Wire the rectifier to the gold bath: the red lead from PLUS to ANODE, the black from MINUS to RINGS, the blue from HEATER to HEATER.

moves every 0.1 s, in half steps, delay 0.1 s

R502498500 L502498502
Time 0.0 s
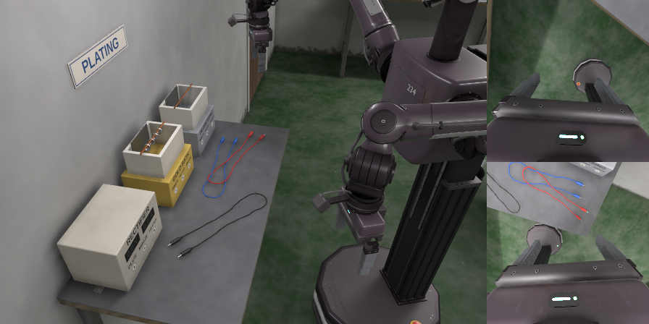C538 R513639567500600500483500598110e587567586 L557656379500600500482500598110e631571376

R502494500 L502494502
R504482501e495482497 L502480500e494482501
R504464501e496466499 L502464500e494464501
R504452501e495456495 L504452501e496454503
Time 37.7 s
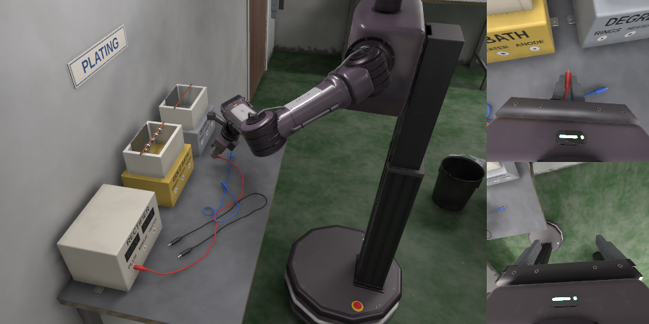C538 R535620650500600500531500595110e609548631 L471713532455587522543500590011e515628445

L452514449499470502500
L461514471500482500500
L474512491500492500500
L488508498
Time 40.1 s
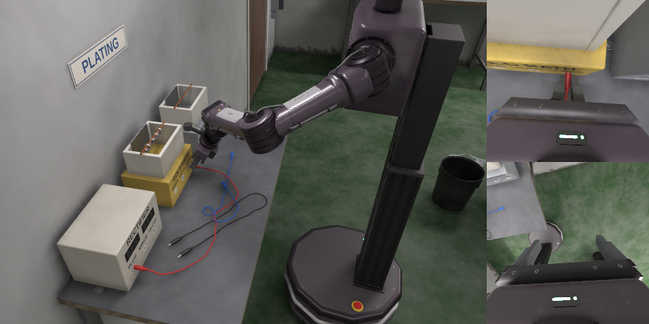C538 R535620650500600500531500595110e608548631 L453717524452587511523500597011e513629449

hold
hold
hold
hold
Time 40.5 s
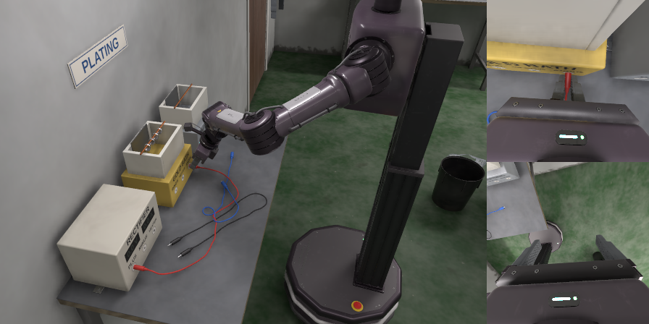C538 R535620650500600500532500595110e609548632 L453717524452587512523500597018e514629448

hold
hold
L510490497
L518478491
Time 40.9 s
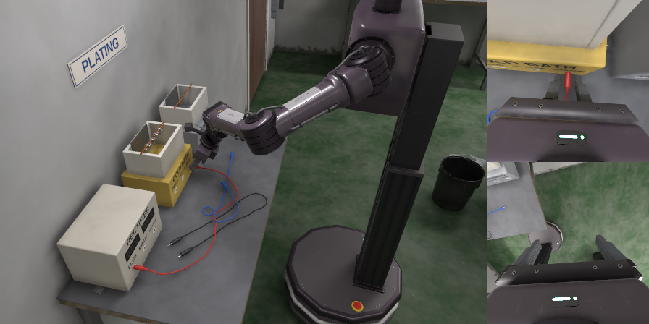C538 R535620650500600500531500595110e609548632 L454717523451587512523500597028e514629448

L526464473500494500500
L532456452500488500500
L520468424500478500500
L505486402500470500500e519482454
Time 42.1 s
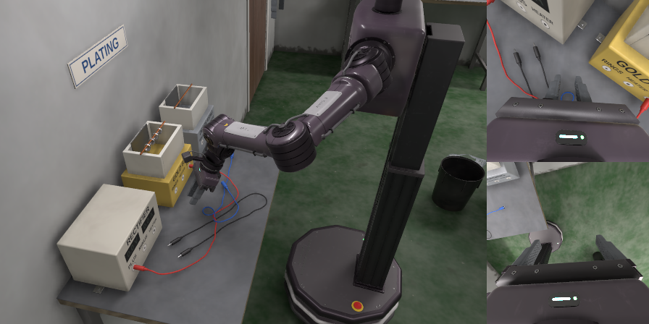C538 R535620650500600500531500595110e608548631 L458709468453587484466499594028e528620420

L501508394498468499500
L501508394500468500500
L501508403499470502500
L500506417499474502500
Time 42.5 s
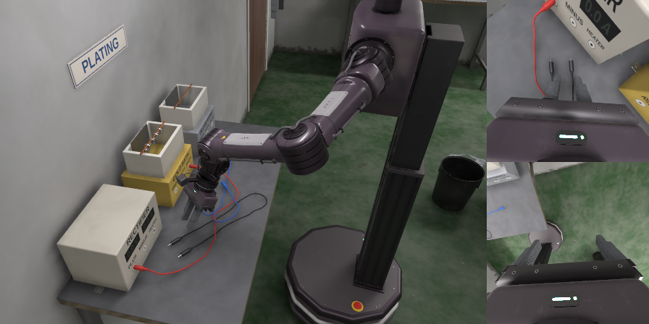C538 R535620650500600500531500595110e608548631 L458711444459587472444500583028e534617415

L500504441500482500500
L502502465500490500500
L502500484
L501498496500498500500
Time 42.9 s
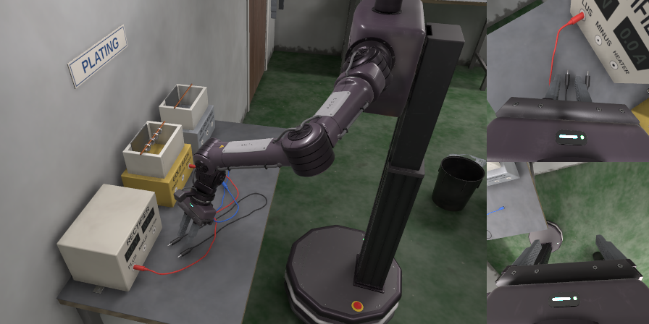C538 R535620649500600500531500595110e608548631 L457712433462587467435500576028e536616413

hold
hold
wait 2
L504496501
hold
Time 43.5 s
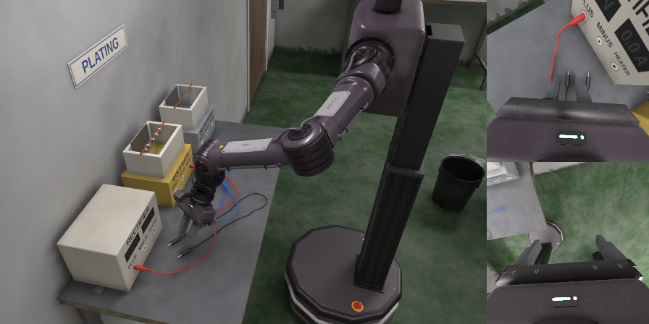C538 R535620649500600500531500595110e608548631 L457712433462587467434500575028e536616413

hold
L502498501
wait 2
L502506501
L500518500
L500534500
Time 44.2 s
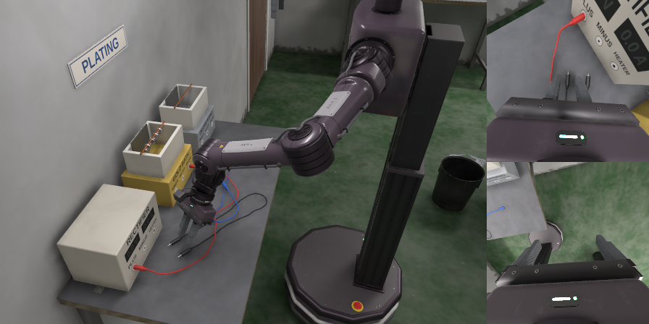C538 R535620650500600500531500595110e608548631 L457713433462587467434500575028e536616413

L497544501e483516517
L500544500
L500538500
L504530501
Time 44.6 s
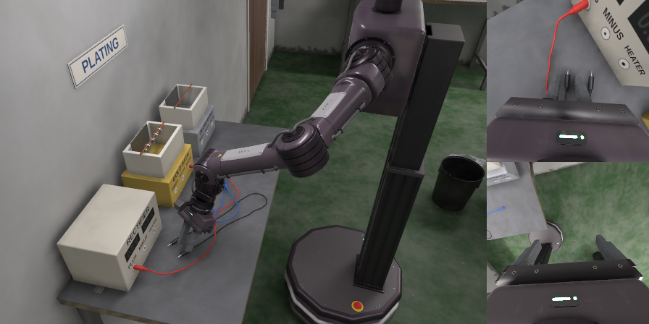C538 R535620650500600500531500595110e608548631 L456721433462587467434500575028e534620416

L502518501
L503508499
hold
L502498501
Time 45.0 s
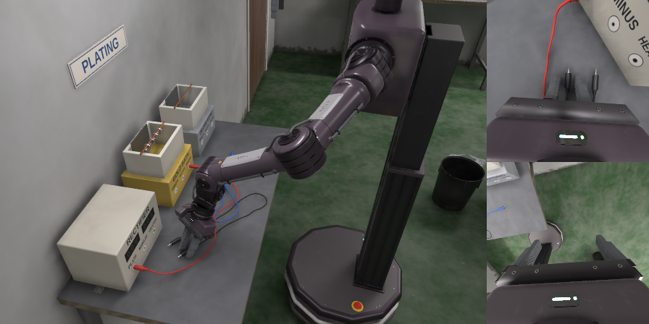C538 R535620649500600500531500595110e608548631 L457727433462587467434500575028e533622417

L502498501500500500472
hold
hold
hold
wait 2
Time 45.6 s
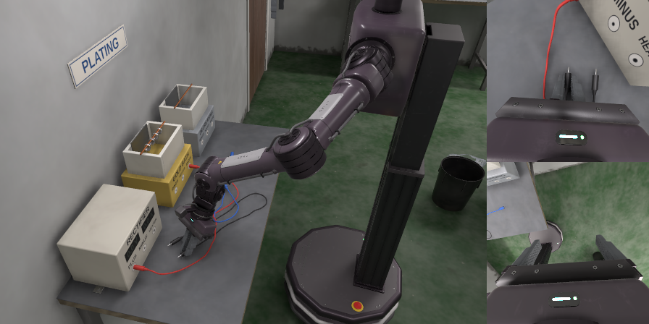C538 R535620650500600500531500595110e608548631 L457727433462587467434500575012e533622417

hold
hold
L502486501
L502470501500502500500
L501448498500504500500
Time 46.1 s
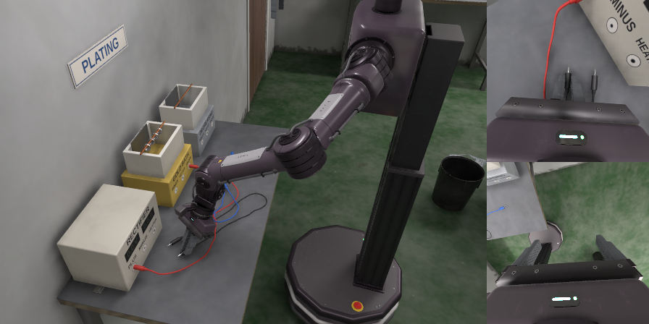C538 R535620650500600500531500595110e608548631 L456725433462587467434500576011e533621417

L499432497500508500500
L493438495500520500500
L488458492500530500500
L484476490499534502500
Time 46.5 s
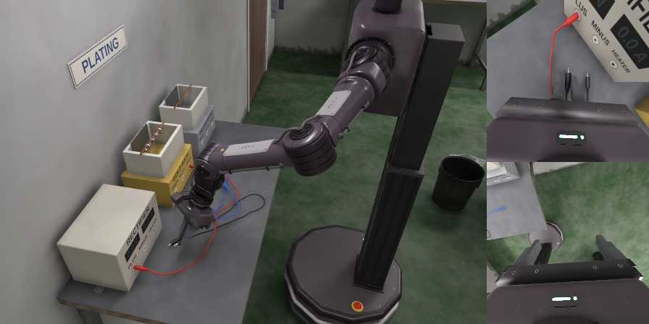C538 R535620650500600500531500595110e608548631 L455712432458587473446500584011e538614411

L486488491499536502500
L488492492500536500500
L486494491500534500500
L488496492500534500500
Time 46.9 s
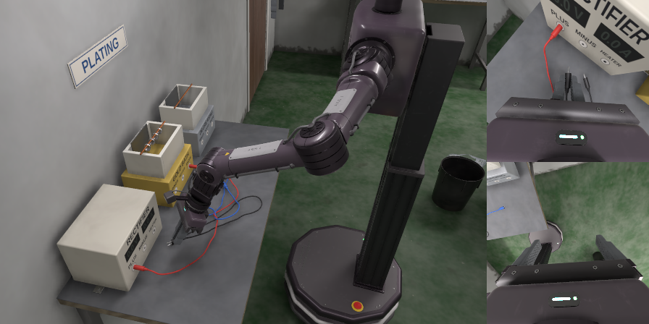C538 R535620649500600500531500595110e608548631 L452710430453587484468500595011e542612408

L489496490500536500500
L488496492500536500500
L488498492500534500500
L486500493499534502500
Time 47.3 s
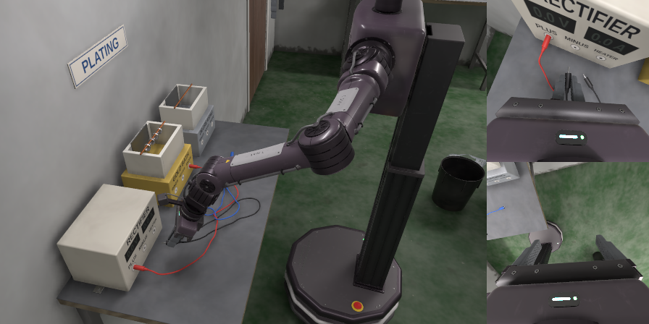C538 R535620649500600500531500595110e608548631 L448710428450587498495500600011e544610407

L481506493499534502500
L471520498500528500500
L463530504500520500500
L470528506500512500500e465522528
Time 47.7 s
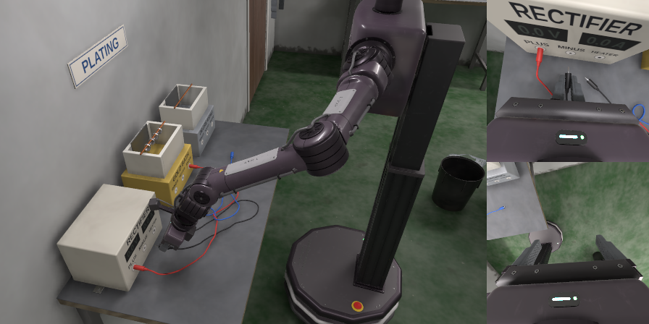C538 R535620649500600500531500595110e608548631 L442713427451587509518500598011e542613409

L481518506
L490504503
hold
hold
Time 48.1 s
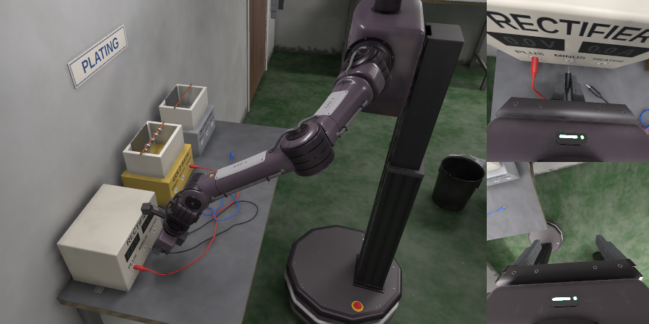C538 R535620649500600500531500595110e608548631 L438717428451587511522500598011e536616413

L504498501
hold
hold
L495498502
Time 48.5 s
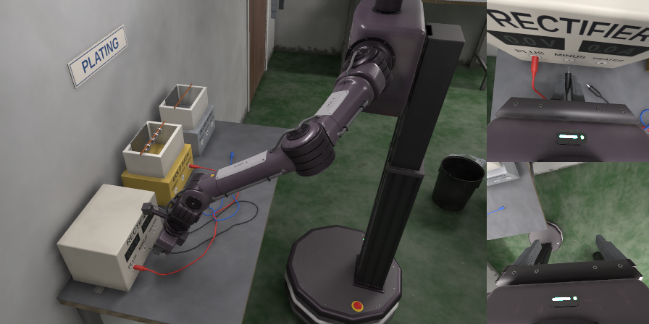C538 R535620649500600500531500595110e608548631 L438717428451587511522500598011e536616413

L489498502
L488498504500502500500
L488498504
L485498505
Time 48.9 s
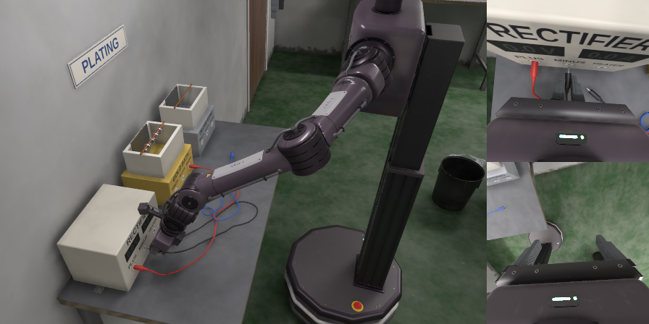C538 R535620649500600500531500595110e608548631 L435717428451587511523500597011e534617415

L485496505
L483494507
L478490507
L476490506
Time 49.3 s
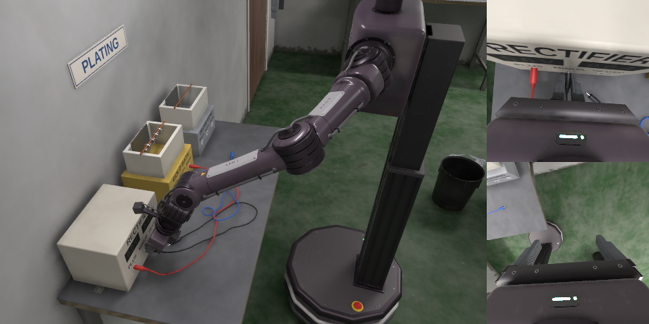C538 R535620649500600500531500595110e608548631 L433717429453587511523500597011e532619417

L474490508
L479490505
hold
hold
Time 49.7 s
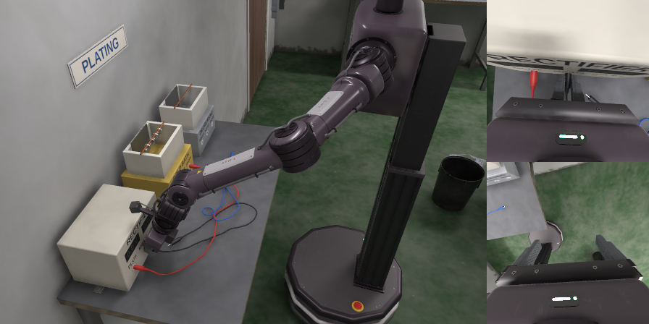C538 R535620649500600500531500595110e608548631 L432717429454588511523500597011e530619419

L489492502
L497496501
L502496501
L504498501501500504517
L504498501
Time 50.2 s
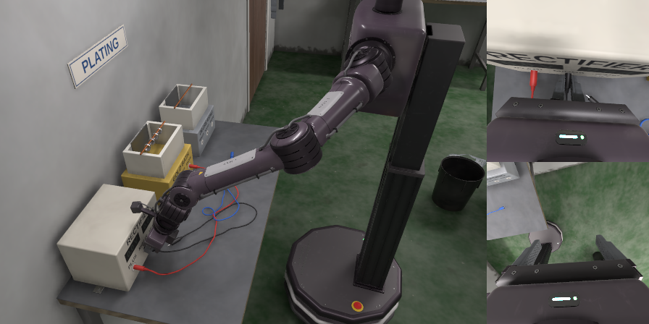C538 R535620650500600500532500595110e608548631 L432717429452587511522500597011e531619417

hold
hold
L504498501
hold
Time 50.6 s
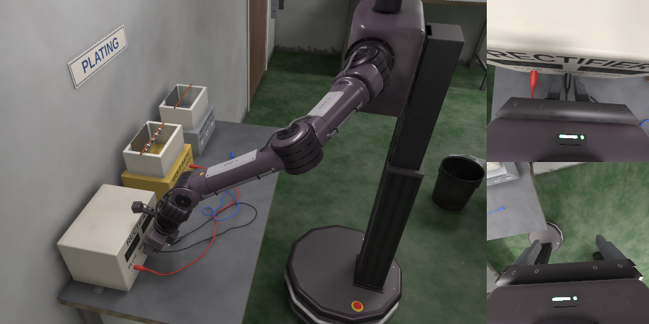C538 R535620650500600500532500595110e608548631 L432717429451587511522500597028e531619417

hold
hold
hold
hold
L511488500
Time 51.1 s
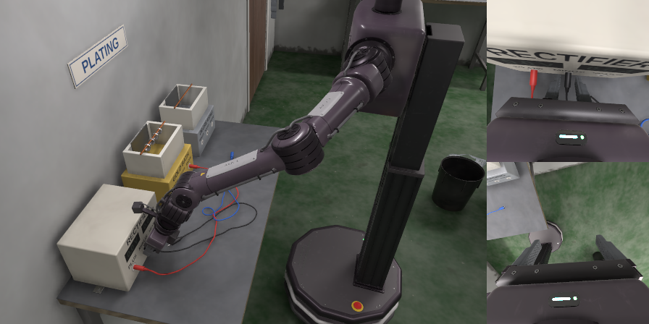C538 R535620649500600500531500595110e608548631 L432717429451587511522500597028e532619417

L520476498500498500500
L530464500500490500500
L538460505500480500500
L534470512500472500500
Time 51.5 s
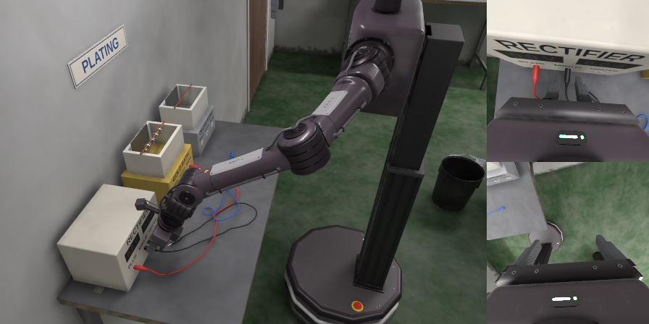C538 R535620649500600500531500595110e608548631 L436713429451587510519500598028e536616413

L523484519500466500500
L515496522500464500500
L513500522500464500500
L513502522500464500500
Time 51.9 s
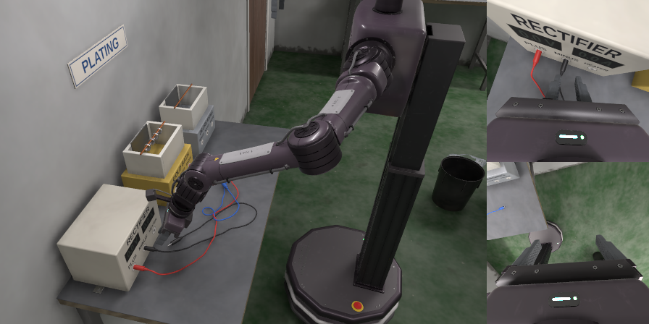C538 R535620649500600500532500595110e608548631 L441709432450587497494500600028e539613411

L515502522500464500500
L517502523500466500500e476508519
L516502521500466500500
L515504522500464500500
